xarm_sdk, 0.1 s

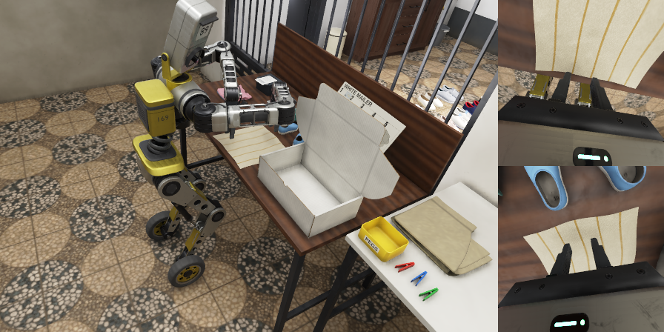R 481 -92 858, 0 0 -100, -2 -100 0, 37. L 256 -52 857, 0 0 -100, -2 -100 0, 37. Base. Camera -437 -1236 1824, 44 63 -64, 86 -51 8
right.set_servo_cartesian([481.0, -91.5, 858.0, -179.9, 0.1, -1.0])
right.set_gripper_position(286)
left.set_servo_cartesian([255.9, -52.1, 857.0, -179.9, 0.1, -1.2])
left.set_gripper_position(288)
base.move(0.0, 0.0, 0.0)

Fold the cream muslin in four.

right.set_servo_cartesian([491.6, -88.3, 828.0, -179.9, -0.1, -1.1])
left.set_servo_cartesian([248.4, -75.9, 827.6, -180.2, 0.0, -1.2])
base.move(-0.1, 0.0, 0.0)
